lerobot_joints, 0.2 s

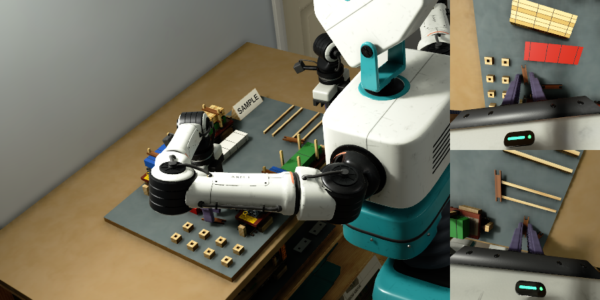R joints 88 68 -92 129 -93 87 58, 349 -270 29, 0 0 -100, 5 -100 0, 12. L joints 104 37 -110 103 -81 77 -108, 455 162 43, 0 0 -100, 17 -99 0, 25. Torso joints 343. Base. Camera -486 1152 1203, 53 -61 -58, -81 -56 -15
{"right_j1.pos": 88.0, "right_j2.pos": 67.9, "right_j3.pos": -92.1, "right_j4.pos": 128.6, "right_j5.pos": -93.2, "right_j6.pos": 87.5, "right_j7.pos": 58.1, "right_grip.pos": 9, "left_j1.pos": 104.3, "left_j2.pos": 37.2, "left_j3.pos": -109.5, "left_j4.pos": 102.9, "left_j5.pos": -81.3, "left_j6.pos": 77.2, "left_j7.pos": -107.6, "left_grip.pos": 19, "t1.pos": 343.3, "forward.pos": 0.0, "left.pos": 0.0, "turn_left.pos": 0.0}

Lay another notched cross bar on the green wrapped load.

{"right_j1.pos": 89.1, "right_j2.pos": 68.0, "right_j3.pos": -91.2, "right_j4.pos": 128.7, "right_j5.pos": -91.7, "right_j6.pos": 88.7, "right_j7.pos": 58.0, "right_grip.pos": 0, "left_j1.pos": 104.3, "left_j2.pos": 37.2, "left_j3.pos": -109.5, "left_j4.pos": 102.9, "left_j5.pos": -81.3, "left_j6.pos": 77.2, "left_j7.pos": -107.6, "left_grip.pos": 19, "t1.pos": 343.3, "forward.pos": 0.0, "left.pos": 0.0, "turn_left.pos": 0.0}
